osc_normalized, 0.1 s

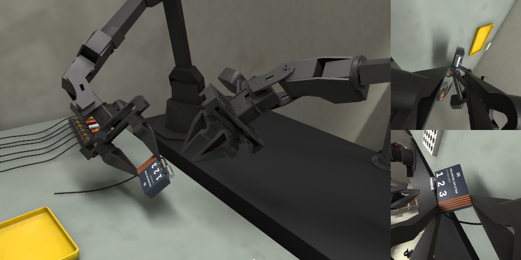R 346 -182 933, -37 64 -68, 67 -32 -67, 45. L 298 -107 975, 61 -48 -63, 69 -8 72, 28. Camera 609 343 1257, -53 -75 -40, -82 58 0

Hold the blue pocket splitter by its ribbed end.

[0.000, 0.000, 0.000, 0.000, 0.000, 0.000, -0.05, 0.007, -0.006, -0.014, -0.010, -0.009, -0.008, 0.14]
